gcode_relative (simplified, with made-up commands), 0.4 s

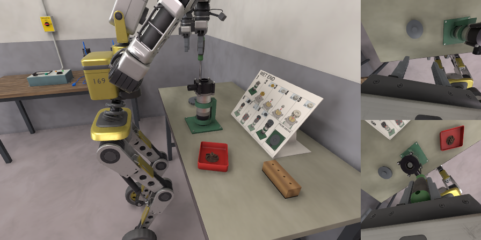R 361 7 406, -1 0 -100, -34 -94 1, 32. L 360 301 368, 0 0 -100, -31 -95 0, 58. Base. Camera 118 -868 565, 14 86 -49, 98 -17 -2

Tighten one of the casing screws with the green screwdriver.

T1 G91 G1 X-0.2 Y0.7 Z0.1 A0.4 B0.0 C49.3 S22.7
